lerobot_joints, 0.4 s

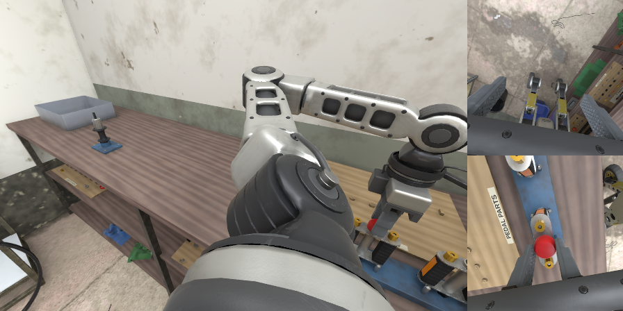R joints 120 70 59 131 81 86 -7, -153 -411 139, 0 0 -100, 28 96 0, 30. L joints 136 21 -114 76 -48 97 -132, 452 109 357, 0 0 -100, 0 -100 0, 110. Torso joints 411. Base. Head -74 32. Camera 64 -87 457, 23 -82 -52, -96 -27 0
{"right_j1.pos": 120.2, "right_j2.pos": 70.4, "right_j3.pos": 58.5, "right_j4.pos": 130.8, "right_j5.pos": 80.7, "right_j6.pos": 86.0, "right_j7.pos": -7.2, "right_grip.pos": 27, "left_j1.pos": 136.3, "left_j2.pos": 20.9, "left_j3.pos": -113.6, "left_j4.pos": 75.7, "left_j5.pos": -47.9, "left_j6.pos": 97.3, "left_j7.pos": -131.5, "left_grip.pos": 100, "t1.pos": 411.4, "forward.pos": 0.0, "left.pos": 0.0, "turn_left.pos": 0.0, "pan.pos": -74.4, "tilt.pos": 31.5}

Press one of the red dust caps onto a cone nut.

{"right_j1.pos": 120.1, "right_j2.pos": 70.4, "right_j3.pos": 59.7, "right_j4.pos": 131.2, "right_j5.pos": 81.7, "right_j6.pos": 85.1, "right_j7.pos": 5.8, "right_grip.pos": 22, "left_j1.pos": 136.3, "left_j2.pos": 20.9, "left_j3.pos": -113.5, "left_j4.pos": 75.7, "left_j5.pos": -47.9, "left_j6.pos": 97.3, "left_j7.pos": -131.5, "left_grip.pos": 100, "t1.pos": 411.3, "forward.pos": 0.0, "left.pos": 0.0, "turn_left.pos": 0.0, "pan.pos": -74.3, "tilt.pos": 31.5}
